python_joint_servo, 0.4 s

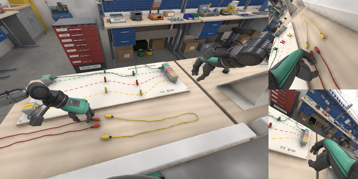R joints 93 82 -85 123 62 -61 48, 490 -300 170, 10 1 -100, 100 -1 10, 24, tips 15 28 124, 24 66 125, 7 67 125, -10 41 66, -22 39 60. L joints 60 84 -74 124 96 -56 -43, 342 248 18, -4 16 -99, -22 96 17, 24, tips 15 -27 125, 24 -66 126, 6 -67 125, -10 -41 66, -22 -40 60. Torso joints 296. Base. Head 0 42. Camera 114 0 472, 69 0 -73, 0 -100 0
right.servo_j([1.615, 1.440, -1.488, 2.145, 1.078, -1.068, 0.843])
right.gripper.move(0.024)
right.move_thumb(0.015, 0.028, 0.124)
right.move_index(0.024, 0.066, 0.125)
right.move_middle(0.007, 0.067, 0.125)
right.move_ring(-0.010, 0.041, 0.066)
right.move_little(-0.022, 0.039, 0.060)
left.servo_j([1.041, 1.463, -1.298, 2.165, 1.668, -0.970, -0.759])
left.gripper.move(0.024)
left.move_thumb(0.015, -0.027, 0.125)
left.move_index(0.024, -0.066, 0.126)
left.move_middle(0.006, -0.067, 0.125)
left.move_ring(-0.010, -0.041, 0.066)
left.move_little(-0.022, -0.040, 0.060)
torso.move(0.296)
base.move(0.000, 0.000, 0.000)
head.move(0.001, 0.739)

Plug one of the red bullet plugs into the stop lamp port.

right.move_thumb(0.014, 0.027, 0.125)
left.servo_j([1.074, 1.462, -1.257, 2.159, 1.719, -1.036, -0.771])
left.gripper.move(0.025)
left.move_thumb(0.016, -0.027, 0.124)
left.move_index(0.024, -0.067, 0.125)
left.move_little(-0.021, -0.040, 0.060)
